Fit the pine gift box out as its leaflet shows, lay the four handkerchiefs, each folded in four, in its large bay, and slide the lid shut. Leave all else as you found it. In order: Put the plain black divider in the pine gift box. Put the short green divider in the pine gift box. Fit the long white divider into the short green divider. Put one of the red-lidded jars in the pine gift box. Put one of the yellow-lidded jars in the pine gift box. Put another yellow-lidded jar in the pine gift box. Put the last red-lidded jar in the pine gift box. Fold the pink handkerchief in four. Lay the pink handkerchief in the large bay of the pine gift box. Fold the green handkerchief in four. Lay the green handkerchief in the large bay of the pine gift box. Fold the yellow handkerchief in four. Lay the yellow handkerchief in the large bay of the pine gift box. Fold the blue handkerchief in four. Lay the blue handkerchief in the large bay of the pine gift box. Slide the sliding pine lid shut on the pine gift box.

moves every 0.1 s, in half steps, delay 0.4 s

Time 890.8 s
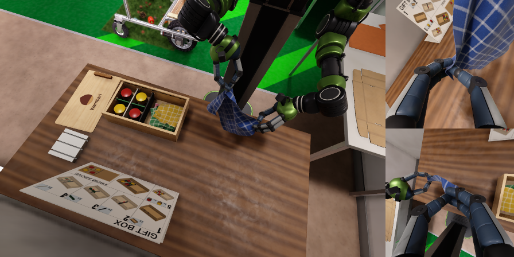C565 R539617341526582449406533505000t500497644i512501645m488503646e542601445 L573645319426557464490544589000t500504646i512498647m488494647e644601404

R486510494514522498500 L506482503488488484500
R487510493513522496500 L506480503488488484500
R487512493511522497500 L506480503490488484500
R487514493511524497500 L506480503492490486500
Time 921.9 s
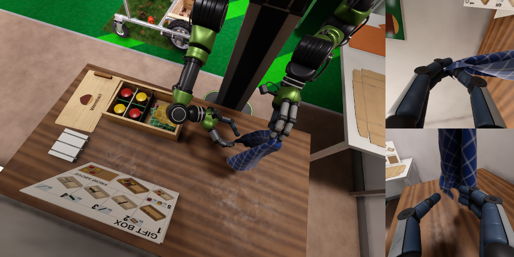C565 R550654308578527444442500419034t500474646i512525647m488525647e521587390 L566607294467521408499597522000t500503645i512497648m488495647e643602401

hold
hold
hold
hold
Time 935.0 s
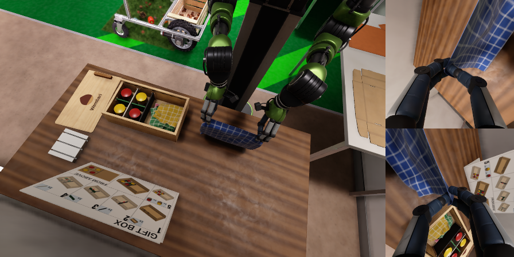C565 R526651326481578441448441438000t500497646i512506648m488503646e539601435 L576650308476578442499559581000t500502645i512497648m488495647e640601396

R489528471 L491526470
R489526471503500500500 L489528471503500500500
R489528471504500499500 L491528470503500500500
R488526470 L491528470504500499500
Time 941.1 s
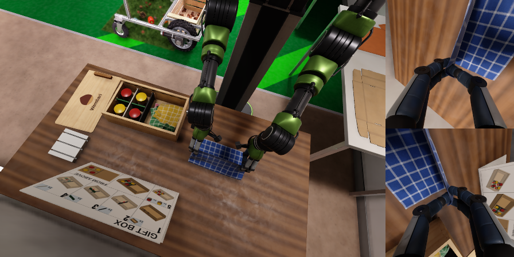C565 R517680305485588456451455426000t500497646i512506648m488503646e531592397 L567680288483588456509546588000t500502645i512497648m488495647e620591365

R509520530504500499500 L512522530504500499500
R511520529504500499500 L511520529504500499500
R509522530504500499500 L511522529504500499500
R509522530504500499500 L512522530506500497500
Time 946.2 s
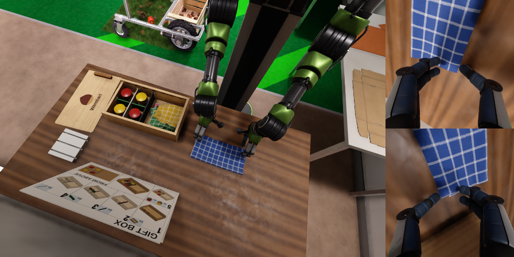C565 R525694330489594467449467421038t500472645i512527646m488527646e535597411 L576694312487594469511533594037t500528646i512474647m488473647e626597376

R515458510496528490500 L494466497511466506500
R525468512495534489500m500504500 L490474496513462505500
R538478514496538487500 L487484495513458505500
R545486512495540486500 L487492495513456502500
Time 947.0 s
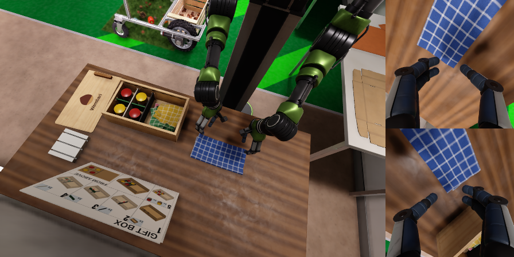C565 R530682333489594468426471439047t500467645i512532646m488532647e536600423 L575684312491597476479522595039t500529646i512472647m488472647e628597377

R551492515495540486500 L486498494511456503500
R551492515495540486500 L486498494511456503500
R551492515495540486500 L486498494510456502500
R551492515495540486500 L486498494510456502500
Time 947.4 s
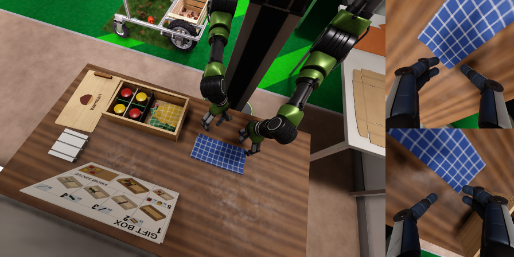C565 R538681335489594468412476459048t500467645i512532646m488532647e538601429 L573684311496598482455515588039t500529646i512472647m488472647e627597375

R551492515495540486500 L486500494513456502500
R551492515495540486500 L486500494511456503500
R551492515495540486500 L486498494511456503500
R549492514495540486500 L486498494511456503500
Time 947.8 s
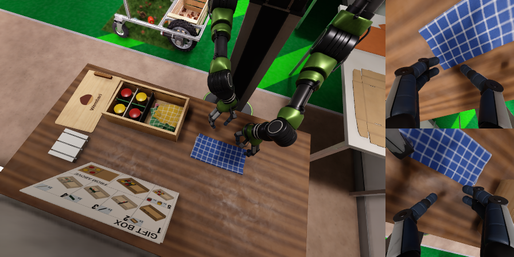C565 R546680338489594468403482481048t500467645i512532646m488532647e539601436 L571684310499599487434509575039t500529646i512472647m488472647e626596373

R545492512495536486500 L487498495510460502500
R539494512495532489500 L490498496510466502500
R529496511496524493500 L493498498506474500500
R521498508497516494500 L496498498504482502500
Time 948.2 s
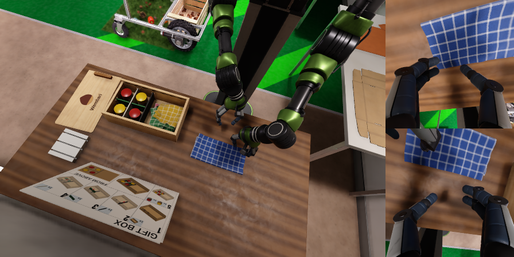C565 R554679340488594468401489505048t500467645i512532646m488532647e539601442 L568684309500600494417503556039t500529646i512472647m488472647e625595371

R513498505
R506498503
hold
hold
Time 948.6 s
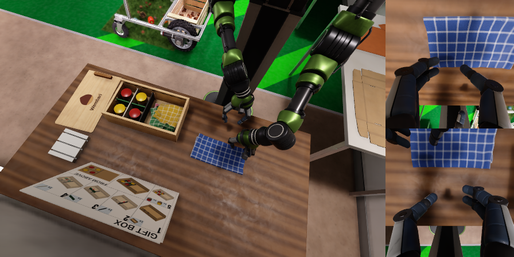C565 R561678341488594468403496524048t500467645i512532646m488532647e538601446 L566684308500600500407500538039t500529646i512472647m488472647e624594370

L500500503
hold
B503497500
B511488500
B522476500
B530467499
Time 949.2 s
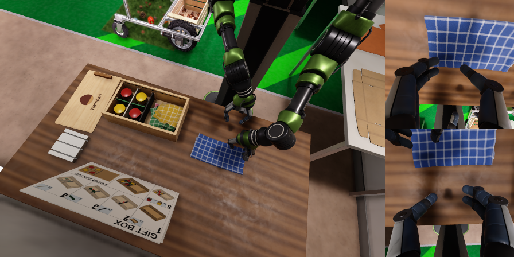C565 R562678342489594468404498527048t500467645i512532646m488532647e537601446 L566684308500600501406499534039t500529646i512472647m488472647e624594370

B533464499
B529468499
B520479500
B508492500
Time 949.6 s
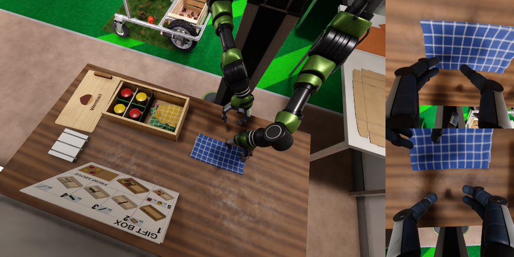C565 R558677340488594468404497527048t500467645i512532646m488532647e531601444 L561684306499600500406499534039t500529646i512472647m488472647e618594367

hold
hold
hold
hold
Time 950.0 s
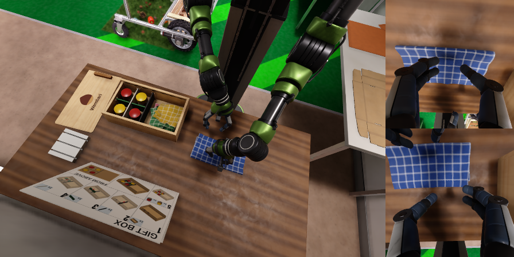C565 R537679331490594468404499528048t500467645i512532646m488532647e515601437 L540685298501600501406500534039t500529646i512472647m488472647e601594360

hold
hold
hold
hold
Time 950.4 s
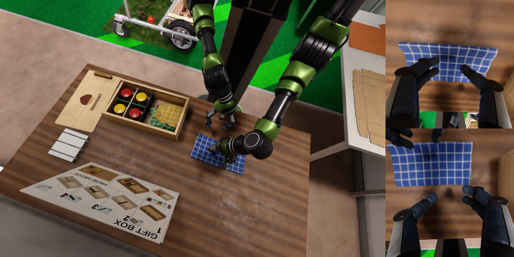C565 R541677333488594468404497527048t500467645i512532646m488532647e515601437 L545684300499600500406499534039t500529646i512472647m488472647e602595361

hold
hold
hold
hold
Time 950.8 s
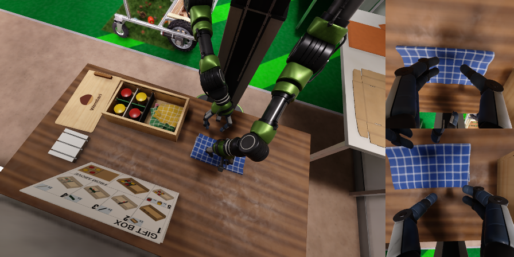C565 R538678332489594468404498528048t500467645i512532646m488532647e515601437 L542685298500600501406500534039t500529646i512472647m488472647e601594360

L499502501
L501506501
L504512504
L506520503
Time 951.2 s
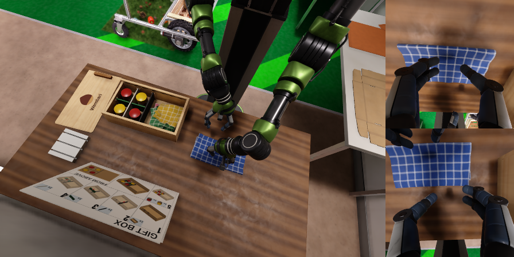C565 R540678333488594468404498528048t500467645i512532646m488532647e515601437 L543684299499600501406499534039t500529646i512472647m488472647e601594360

L506528503
L507534502499498501500
L507538502
L508538503
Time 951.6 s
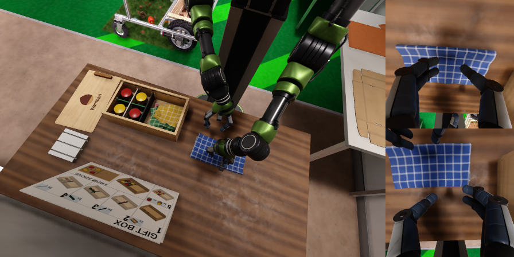C565 R539678332489594468404498528048t500467645i512532646m488532647e515601437 L543685299500600501406499534039t500529646i512472647m488472647e601594360

L506532503500498500500
L503524503
L501518501
L503518503
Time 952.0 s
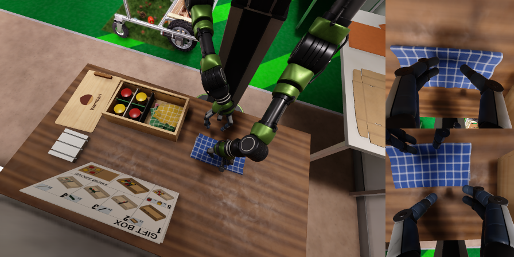C565 R539678332489594468404498528048t500467645i512532646m488532647e515601437 L544691299499600500406499534039t500529646i512472647m488472647e600593357

L501516501
L501512501
L500508503
L500504503
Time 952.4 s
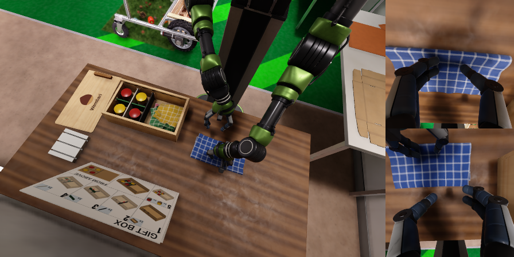C565 R539678332489594468404498528048t500467645i512532646m488532647e515601437 L544696299499600501406499533039t500529646i512472647m488472647e598592354

hold
L500500500
hold
hold
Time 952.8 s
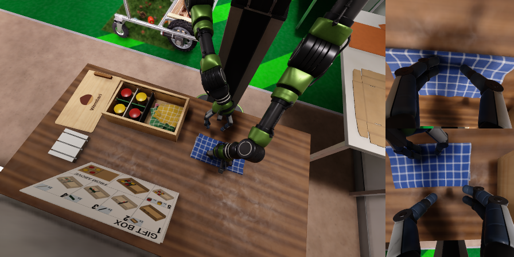C565 R539678332489594468404498528048t500467645i512532646m488532647e515601437 L545698299499600501406499533039t500529646i512472647m488472647e597590352

hold
hold
L501500501
L501504504
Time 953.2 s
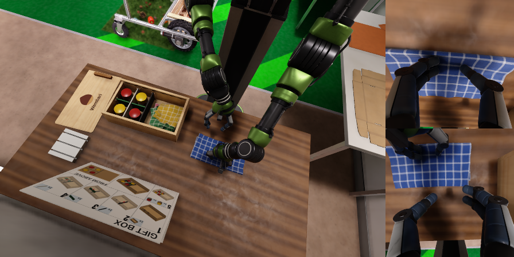C565 R539678332489594468404498528048t500467645i512532646m488532647e515601437 L544699299499600500406499533039t500529646i512472647m488472647e597590351

L500506503
L500508503
hold
Lt500501500
hold
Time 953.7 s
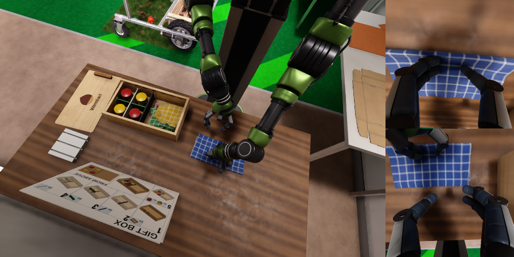C565 R539678332489594468404498528048t500467645i512532646m488532647e515601437 L544699299499600500406499533039t500529646i512472647m488472647e596589351

Li500499501
hold
hold
hold
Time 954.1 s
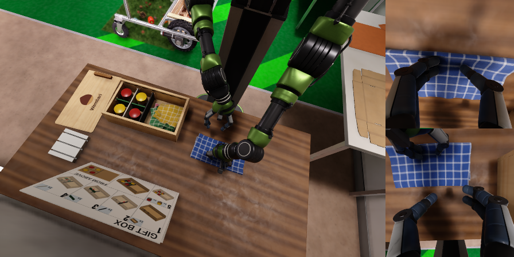C565 R540678332489594468404498528048t500467645i512532646m488532647e515601437 L544699299499600500406499533039t500528645i512472646m488472646e595589350

Lt500502500
Lt500496500i500504500m500504500
L503504503
hold
Lt500496500i500504500m500504500
L503502506t500496500i500504500
Lt500496501m500504501
L503504506t500496501i500504501
Lt500495500m500504500
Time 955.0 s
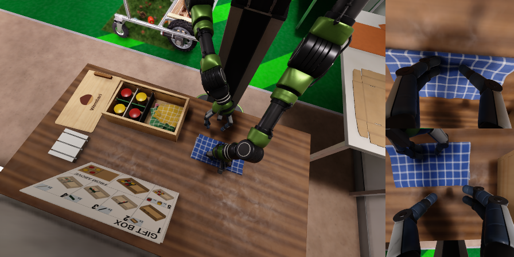C565 R539678332489594468404498528048t500467645i512532646m488532647e515601437 L544699298499600500406499533034t500526645i512475646m488475646e595589350

Lt500494499i500504500m500505500
Lt500494500i500505500m500505500
Lt500495500i500505500m500504500
Lt500496500i500504500m500504500
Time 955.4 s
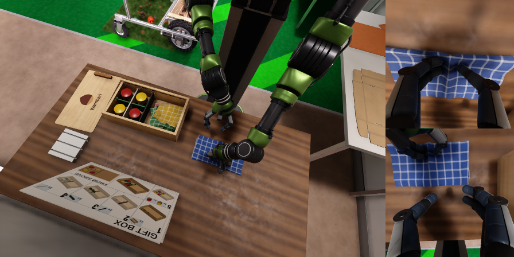C565 R539678332489594468404498528048t500467645i512532646m488532647e515601437 L544699299499600500406499533027t500522646i512479646m488478647e596589350

L503504506t500495500i500504500m500504500
Lt500495500i500504500m500504500
Li500504500m500504500
Lt500496500i500504500m500504500
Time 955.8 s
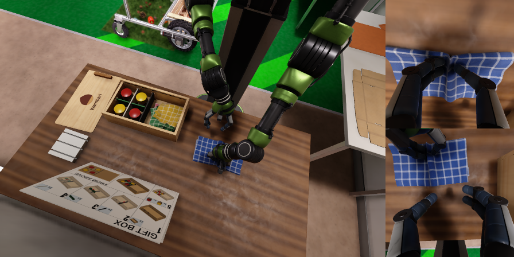C565 R539678332489594468404498528048t500467645i512532646m488532647e515601437 L544699299499600500406499533016t500516645i512483646m488482646e596589350

Lt500496500i500504500m500504500
Lt500496500i500504500m500504500
Lt500495500i500504500m500504500
Lt500501500i500505500m500505500
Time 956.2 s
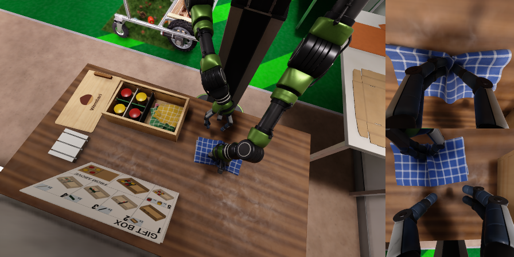C565 R539678332489594468404498528048t500467645i512532646m488532647e515601437 L544699299499600500406499533006t500511645i512488646m488487646e596589350

L504506504i500505500m500505500
Li500506500m500506500
Li500506500m500506500
L503504506i500503500m500503500
Lt500490496i500507497m500507497
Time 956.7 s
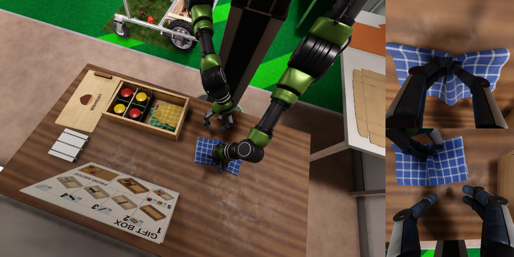C565 R539678332489594468404498528048t500467645i512532646m488532647e515601437 L544699299499600500406499533001t500508646i512491647m488490647e596589350

L500504506t500481491i500513493m500513493
Lt500475486i500518490m500518490
Lm500517491
L503504506
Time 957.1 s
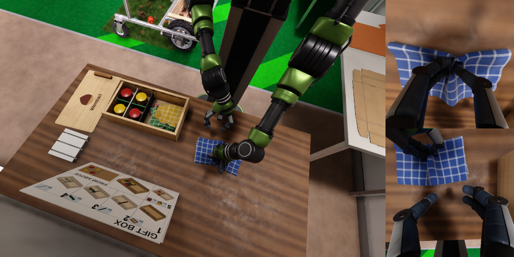C565 R540678332489594468404498528048t500467645i512532646m488532647e515601437 L545699298499600500406499533000t500511646i512495647m488494647e596589350

hold
hold
hold
L501506504
hold
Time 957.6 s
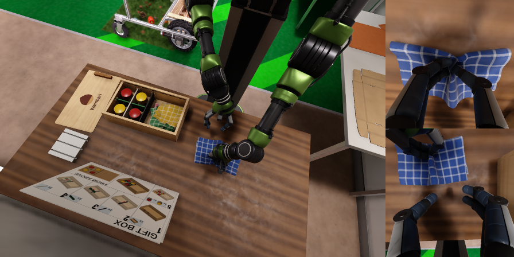C565 R539678332489594468404498528048t500467645i512532646m488532647e515601437 L544699299499600500406499533000t500510645i512496646m488495646e596589350

L503504506
hold
hold
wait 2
L503502506
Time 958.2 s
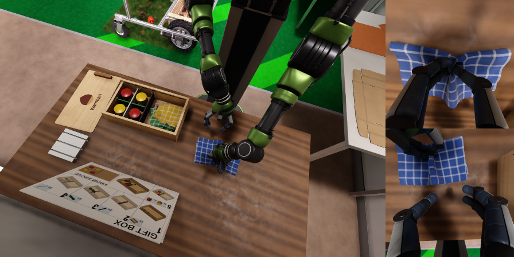C565 R539678332489594468404498528048t500467645i512532646m488532647e515601437 L544699299499600500406499533000t500510645i512496646m488495646e596589350

R504498502 L503500506
R507498499 L503496506503500500500
R511496497500502500500 L503490506504500499500
R513496496501504499500 L504484504506500497500
R516496496 L503480503506502497500
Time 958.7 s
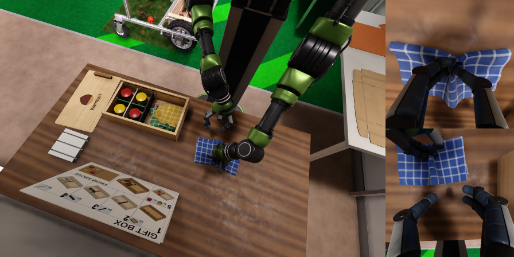C565 R539678332489594468404498528048t500467645i512532646m488532647e515601437 L544699299499600500406499533000t500510645i512496646m488495646e596589350

R517496495501504499500 L503476503507502496500
R517496495 L501476504507500496500
R519494493500502497500 L501474504507500496500
R520494492500502497500 L501472501509500497500
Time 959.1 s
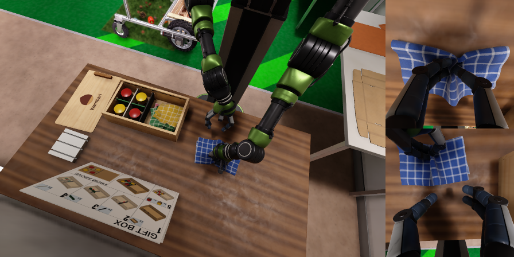C565 R541677332488594468404498528048t500467645i512532646m488532647e515601436 L545698299500600502406499533000t500509645i512496646m488495646e596590351

R521494491500504497500 L500468500510500496500
R522494488 L500466500513500496500
R523494486501502499500 L500466500514500495500
R523494486501502499500 L500466500514500495500
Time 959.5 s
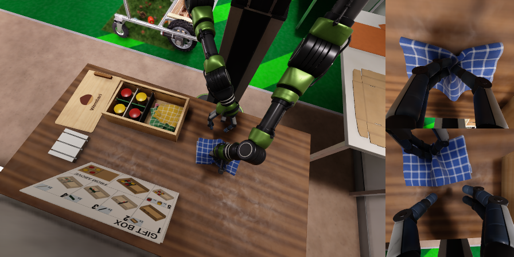C565 R543677331489594469405498530048t500467645i512532646m488532647e515601435 L545695300502600506406500533000t500509645i512496646m488495646e597590352

R522494485 L500464500514500495500
R523494486501502499500 L500464500514500495500
R522496488501502499500 L500466500514500495500
R519496491 L500472503511500495500
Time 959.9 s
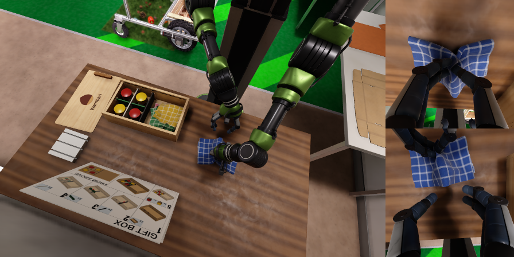C565 R547676329489595470405499532048t500467645i512532646m488532647e515601432 L545689299504599513406500533000t500509645i512496646m488495646e597589351

R512496492500502500500 L500480503509500497500
R509496495500502500500 L500486503506500497500
hold
hold
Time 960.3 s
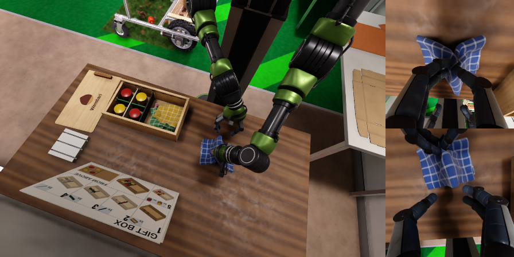C565 R551675326490595471406500533048t500467645i512532646m488532647e516601429 L545684299507598521406500533000t500509645i512496646m488495646e595588348

hold
hold
hold
L501498501
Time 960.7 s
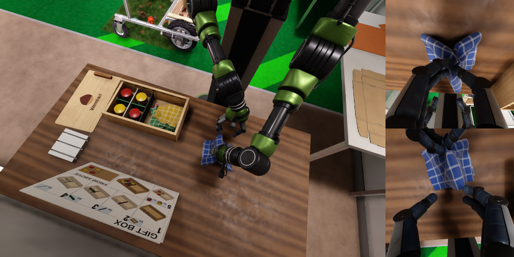C565 R552675324489595471406500534048t500467645i512532646m488532647e517601427 L545681299509597524406500533000t500509645i512496646m488495646e595586346

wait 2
R499500501500498500500
R494500500500496500500 L500498503
R490500496499492501500
R485502490497488500500
R479502487499484501500
R476504487499480501500
